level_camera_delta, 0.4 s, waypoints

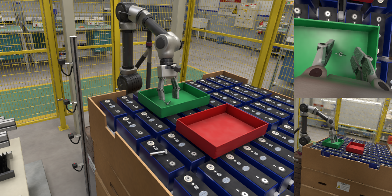R 122 421 931, 12 94 -32, -94 0 -33, 60. Camera 678, 2 42 91, 100 -4 0

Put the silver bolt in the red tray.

R486457446506484507484
